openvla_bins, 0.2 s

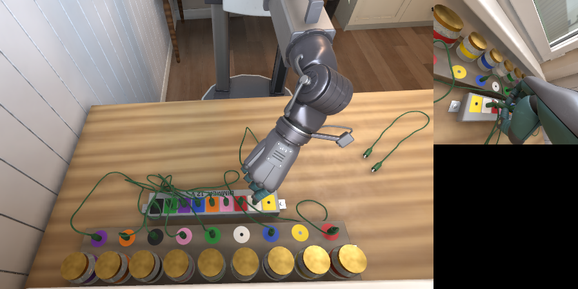R 89 85 519, -20 42 88, -51 73 -46, 0, tips 18 37 104, 19 57 103, 7 33 70, -8 29 64, -17 31 56. Base. Camera 582, -5 -56 -83

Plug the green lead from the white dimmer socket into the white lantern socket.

127 128 127 129 125 125 0 128 127 128 127 129 129 128 128 128 128 128 128 128 128 128 128 128 128
